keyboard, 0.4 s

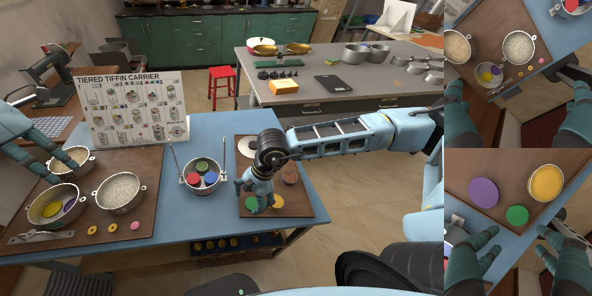R 90 503 238, -11 99 -8, 60 0 -80, 57, tips 19 -37 131, 19 37 131, -19 36 131, -19 -37 131. L -380 287 225, 0 100 0, 88 0 -47, 112, tips 19 86 119, 19 -87 118, -19 -85 119, -19 86 119. Base. Head -15 48. Camera 581, 0 75 67, 100 0 0

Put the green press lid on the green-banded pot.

R> d1 f39
